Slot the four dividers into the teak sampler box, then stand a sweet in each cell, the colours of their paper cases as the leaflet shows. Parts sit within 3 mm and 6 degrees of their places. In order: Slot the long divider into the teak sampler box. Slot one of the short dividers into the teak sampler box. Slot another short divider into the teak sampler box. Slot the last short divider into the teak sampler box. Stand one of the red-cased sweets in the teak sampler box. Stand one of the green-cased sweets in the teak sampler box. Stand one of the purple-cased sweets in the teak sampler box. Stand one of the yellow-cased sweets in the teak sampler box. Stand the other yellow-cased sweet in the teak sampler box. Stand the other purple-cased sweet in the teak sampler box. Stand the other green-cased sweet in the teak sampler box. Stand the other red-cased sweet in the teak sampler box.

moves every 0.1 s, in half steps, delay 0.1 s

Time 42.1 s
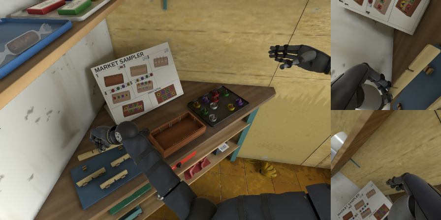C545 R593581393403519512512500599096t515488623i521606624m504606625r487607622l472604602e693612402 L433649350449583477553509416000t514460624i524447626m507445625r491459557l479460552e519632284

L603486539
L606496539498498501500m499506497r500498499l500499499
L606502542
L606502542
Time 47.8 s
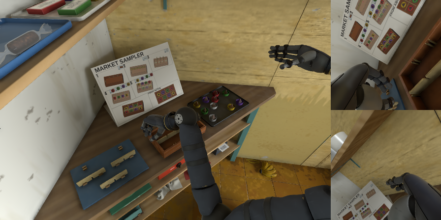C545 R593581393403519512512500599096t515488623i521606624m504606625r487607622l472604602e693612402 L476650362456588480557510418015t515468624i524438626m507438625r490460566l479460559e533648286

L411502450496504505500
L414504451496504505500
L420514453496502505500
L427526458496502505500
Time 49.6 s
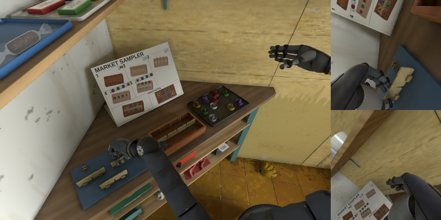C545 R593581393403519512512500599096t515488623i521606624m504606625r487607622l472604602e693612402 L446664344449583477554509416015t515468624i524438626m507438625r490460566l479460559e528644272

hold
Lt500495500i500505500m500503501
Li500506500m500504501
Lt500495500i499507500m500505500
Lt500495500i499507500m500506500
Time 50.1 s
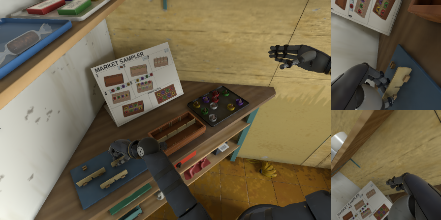C545 R593581393403519512512500599096t515488623i521606624m504606625r487607622l472604602e693612402 L446665344449583477554509416008t515465625i524442626m507441626r490460566l479460559e528644272

Lt500495500i500506500m500506500
Lt500495500m500506500
Lt500496498i499504498m500501498
Lt501491496i498506497m499502497r500500498l500500499
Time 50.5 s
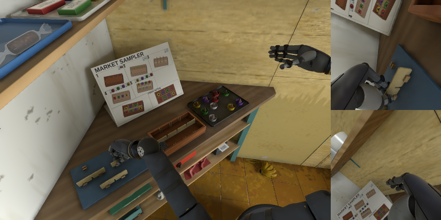C545 R593581393403519512512500599096t515488623i521606624m504606625r487607622l472604602e693612402 L446665344449583477554509416000t515462625i525447627m507447626r490460566l479460559e528644273

Lt501487495i498507497m499504497r500500497l500500497
Lr500500497
Lt502489496r500500497l501500498
Li498508497r500500497l501499498
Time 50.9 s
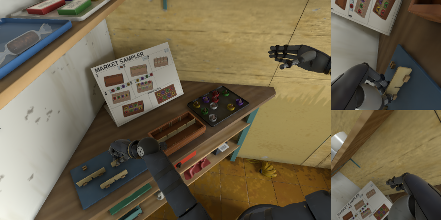C545 R593581393403519512512500599096t515488623i521606624m504606625r487607622l472604602e693612402 L446665344449583477554509416000t515460624i524447626m506446625r490460563l479460557e528644273

L500498500r500500497l500500498
L500492500r500500497l500500498
L502484499
L504462502500504500500r500499497l500499498
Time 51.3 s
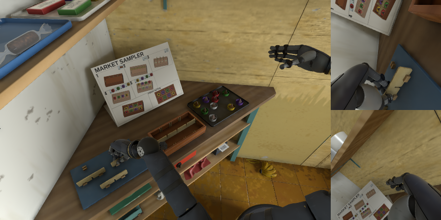C545 R593581393403519512512500599096t515488623i521606624m504606625r487607622l472604602e693612402 L446664344449583477554509416000t515460624i524447626m506446625r490460560l479460554e528644273

L508444504500508500500
L517444509500514500500
L527456515500520500500r499499499l500499499
L536464523501528502500
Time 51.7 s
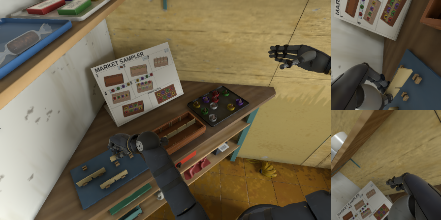C545 R593581393403519512512500599096t515488623i521606624m504606625r487607622l472604602e693612402 L448655346448583480548509413000t515460624i524448626m506446625r490459557l479459552e526641271

L543468530501534502500
L550474532501536502500r500498499l500500499
L554480534501536502500
L558488536501536502500
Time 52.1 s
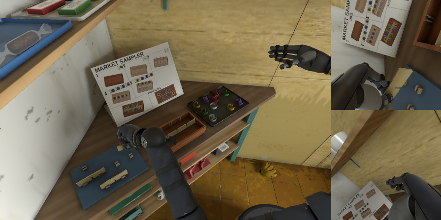C545 R593581393403519512512500599096t515488623i521606624m504606625r487607622l472604602e693612402 L457648352443582493527510404000t515460624i524448626m506446625r490458556l478458551e524639267

L558494536501538502500
L559500537498538501500
L558500539501536502500
L559500540501536502500
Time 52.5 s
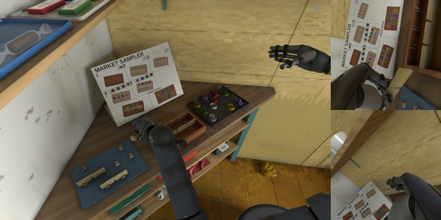C545 R593581393403519512512500599096t515488623i521606624m504606625r487607622l472604602e693612402 L469646360442581509499510401000t515460624i524448626m506446625r490457556l478458551e524638265

L561500539501536502500
L559498537501538502500
L558500539501538502500
L558500539500536500500
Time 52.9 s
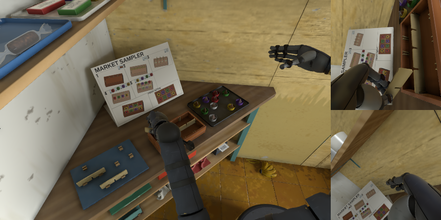C545 R593581393403519512512500599096t515488623i521606624m504606625r487607622l472604602e693612402 L482646370445580525472510404000t515460624i524448626m506446625r490457556l478458551e523637265

L558500539500536500500
L558500539501538502500
L558500539501538502500
L556502540501536502500
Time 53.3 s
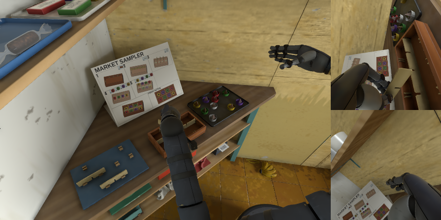C545 R593581393403519512512500599096t515488623i521606624m504606625r487607622l472604602e693612402 L495646379453579539447510416000t515460624i524448626m506446625r490457556l478458551e522636270

L556506540501536502500
L555512538501538502500e507512542
L553516535498536501500
L543518530498530501500
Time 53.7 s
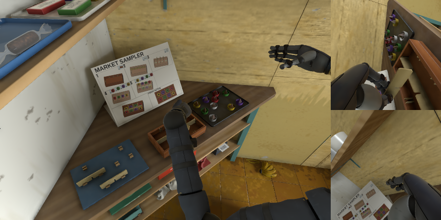C545 R593581393403519512512500599096t515488623i521606624m504606625r487607622l472604602e693612402 L508648388464578551426509433000t515460624i524448626m506446625r490457556l478458551e523637278

L530514522501522502500
L516510511502512499500
hold
L500500500500500500500
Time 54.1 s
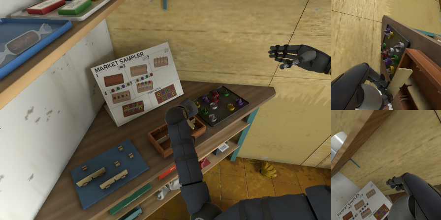C545 R593581393403519512512500599096t515488623i521606624m504606625r487607622l472604602e693612402 L515651393473578556416509447000t515460624i524448626m506446625r490457556l478458551e524639283

hold
L500500500
L502504499500496497500
L500508497504494495500
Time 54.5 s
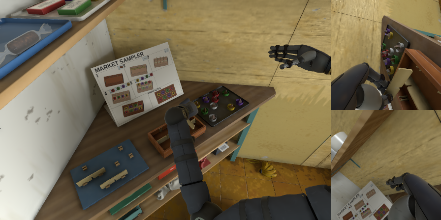C545 R593581393403519512512500599096t515488623i521606624m504606625r487607622l472604602e693612402 L515651393473578556416509447000t515460624i524448626m506446625r490457556l478458551e524639284

L502512499
L502514499502498499500
L502512499
L502510499
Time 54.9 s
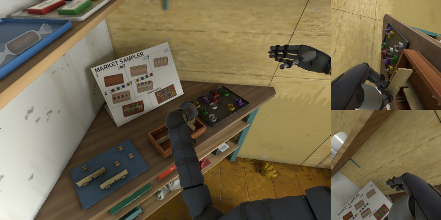C545 R593581393403519512512500599096t515488623i521606624m504606625r487607622l472604602e693612402 L515654392473578557418512445000t515460624i524448626m506446625r490457556l478458551e525640282

L502508499499500498500i497508497m500504498
L502510499498500497500
L498510501495500496500
L497512502492500496500
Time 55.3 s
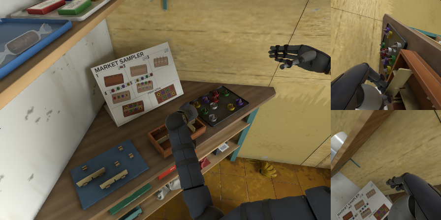C545 R593581393403519512512500599096t515488623i521606624m504606625r487607622l472604602e693612402 L515656392474579556418512444000t515461624i523448626m507446625r490457556l478458551e526641282

L498516504494500495500
L500524503495500496500
L498526501
L500524500499500498500
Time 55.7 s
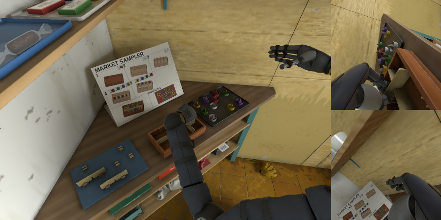C545 R593581393403519512512500599096t515488623i521606624m504606625r487607622l472604602e693612402 L515661393476582552418512444000t515461624i523448626m507446625r490457556l478458551e526641284

L500514500
L500506500
hold
hold
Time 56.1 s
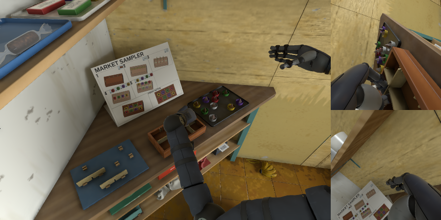C545 R593581393403519512512500599096t515488623i521606624m504606625r487607622l472604602e693612402 L515662393477582552418513444000t515461624i523448626m507446625r490457556l478458551e527642284

hold
Lt501494498i499504498m500502499
Lt500501500i500501500m500501500
Lt500501500i500498500m500498500
Lt500502500i500497500m500497500
Lt500503500i500496500m500496500
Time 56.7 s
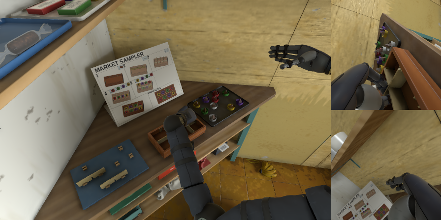C545 R593581393403519512512500599096t515488623i521606624m504606625r487607622l472604602e693612402 L515662393477582552418512444001t514462624i523447626m507446625r490457556l478458551e527642284

Lt500507500i501489501m500494500r500501502l500501501
Lt501505500i500489500m500495500r500504504l501503503
Li500492499r500501505l501502505
Lr500501503
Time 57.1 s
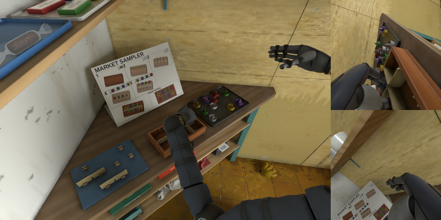C545 R593581393403519512512500599096t515488623i521606624m504606625r487607622l472604602e693612402 L515663393477583552418512444014t514468624i523438626m507439625r490459558l478460552e527642284

Li501498499r500499504
L499486498i501500499l500499503
L496460495500498500500i501501500r500500503
L487450487500492500500i500502501r500500502l500500502
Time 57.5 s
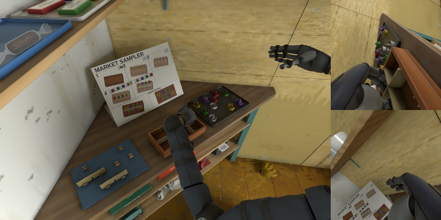C545 R593581393403519512512500599096t515488623i521606624m504606625r487607622l472604602e693612402 L515662393477583552418512444017t515468624i524434624m507438625r490459563l478461557e526642284

L476460476500484500500i500503501
L463472465500476500500r500501501l501500501
L450478452498468501500l501500501
L444486447498464501500r500501501
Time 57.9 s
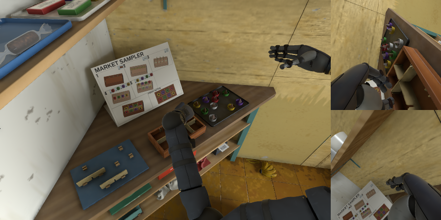C545 R593581393403519512512500599096t515488623i521606624m504606625r487607622l472604602e693612402 L510653388472583549425512435015t515468624i524437625m507438625r490459565l478460559e524639279

L442492444500464500500
L440496443500464500500
L440498443498464501500e504494449
L440500443498464501500
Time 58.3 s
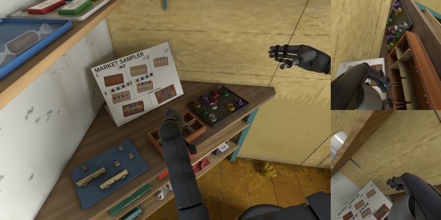C545 R593581393403519512512500599096t515488623i521606624m504606625r487607622l472604602e693612402 L497651375460583539445512417015t515469624i524438625m507438625r490460566l479460559e522636266

L439500444497464500500
L437500442497464500500
L437500442500464500500
L439500444498464501500
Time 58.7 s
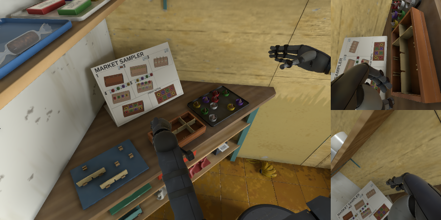C545 R593581393403519512512500599096t515488623i521606624m504606625r487607622l472604602e693612402 L483651363451583526469511406015t515469624i524438625m507438625r490460566l479460559e523634257

L439500444498462501500e511506481
L439500444498462501500e512510486
L439500444498464501500e510508490
L437500442498464501500
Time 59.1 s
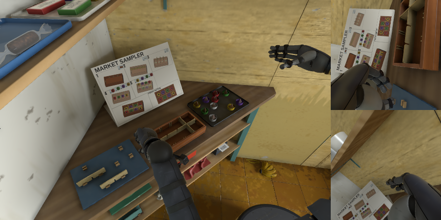C545 R593581393403519512512500599096t515488623i521606624m504606625r487607622l472604602e693612402 L470651350446583511496511401015t515469624i524438625m507438625r490460566l479460559e525635252

L437500442498464501500
L439502444497464500500
L439504444497464500500
L440510445498462501500
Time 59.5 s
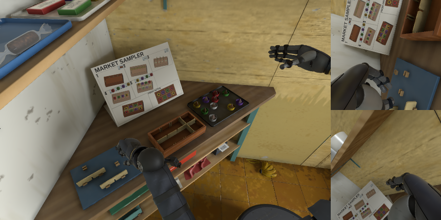C545 R593581393403519512512500599096t515488623i521606624m504606625r487607622l472604602e693612402 L456651337445583496522510403015t515469624i524438625m507438625r490460566l479460559e526636251

L442518448498464501500
L451522457498468501500
L463526468498474501500
L478522482498484501500
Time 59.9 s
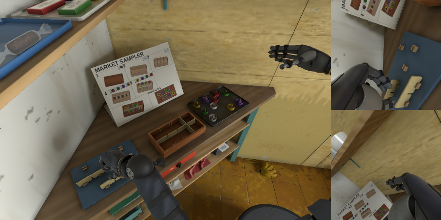C545 R593581393403519512512500599096t515488623i521606624m504606625r487607622l472604602e693612402 L444655325448583481547509412015t515469624i524438625m507438625r490460566l479460559e527637253

L492510493500492500500
L499500498
hold
hold
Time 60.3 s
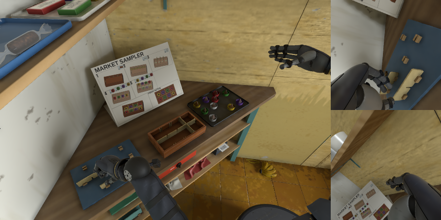C545 R593581393403519512512500599096t515488623i521606624m504606625r487607622l472604602e693612402 L441658322450583477554509416015t515469624i524438625m507438625r490460566l479460559e527638254

hold
L500516500
L500534500
L500538500500502500500
L500530500
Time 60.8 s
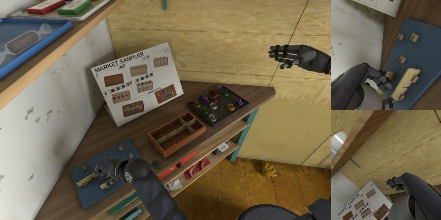C545 R593581393403519512512500599096t515488623i521606624m504606625r487607622l472604602e693612402 L441661322450583477554509416015t515469624i524438625m507438625r490460566l479460559e528639255

L500518500
hold
hold
hold
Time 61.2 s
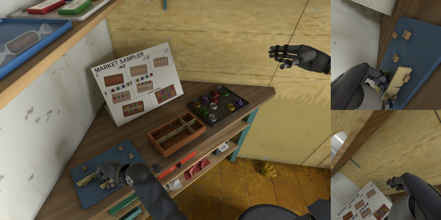C545 R593581393403519512512500599096t515488623i521606624m504606625r487607622l472604602e693612402 L441665322450583477553509416015t515469624i524438625m507438625r490460566l479460559e529641255

Lt500496500i500505500m500505500
hold
Lt500496500i500506500m500505500
Lt500496500i500506500m500505500
Lt500496500i500506500m500505500
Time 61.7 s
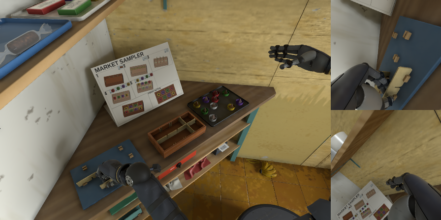C545 R593581393403519512512500599096t515488623i521606624m504606625r487607622l472604602e693612402 L441665322450583477553509416005t515464624i524444626m507444625r490460566l479460559e529641255

Lt500496500i500505500m500505500
Lt500499499i499502499m499501499
Lt500495498i499503498m499502498r500500499l500500499
L500496500t501490497i498504498m499503498r500500497l500500497
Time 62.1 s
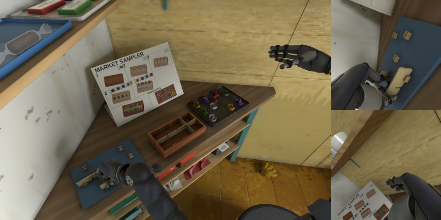C545 R593581393403519512512500599096t515488623i521606624m504606625r487607622l472604602e693612402 L441665322450583477553509416001t515463624i524447626m506447625r490460566l479460559e529641255

L500490500t501488496i499505498m500504498
L503472500t501490497r500500497l501500497
L505452504500504503500t501490497i499507498m500505498r500500497
L510444510500510503500i498506498l501499498
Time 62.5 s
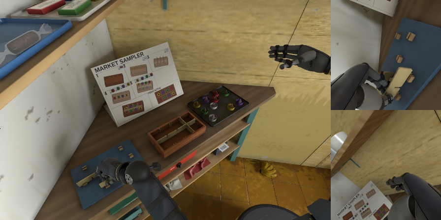C545 R593581393403519512512500599096t515488623i521606624m504606625r487607622l472604602e693612402 L441659323449583478552509415000t515461624i524448626m507447625r490460562l479460555e528639254

L519450515500518500500r500500497l500500498
L528458524500524500500
L537464532501530502500r500499497l500500498
L543468540501536502500
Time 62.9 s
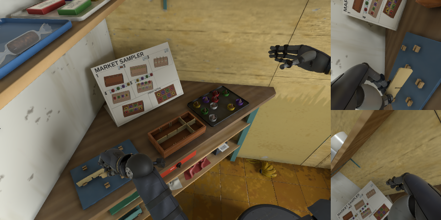C545 R593581393403519512512500599096t515488623i521606624m504606625r487607622l472604602e693612402 L446651327445582485540510409000t515461624i523448626m507447625r490460559l479460554e526636252

L549476543501538502500
L551484546500536503500r499499499l500499499
L554494550501536502500
L555498551500538500500
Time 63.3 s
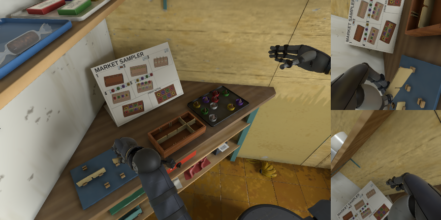C545 R593581393403519512512500599096t515488623i521606624m504606625r487607622l472604602e693612402 L456646337442581500513510401000t515461624i523448626m507447625r490459557l478459552e525633249

L555500551500538500500r500499499l500499499
L554500550501536502500e496500508
L554502550501536502500
L555500551501538502500
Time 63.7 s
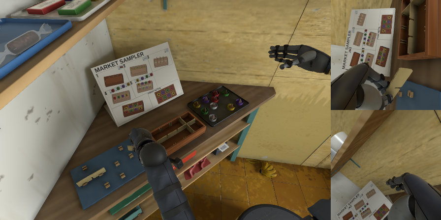C545 R593581393403519512512500599096t515488623i521606624m504606625r487607622l472604602e693612402 L468646349443581516486510402000t515461624i523448626m507447625r490458556l478458551e524631250

L553498552501538502500
L552500551501538502500
L552500551501538502500
L552500551501536502500
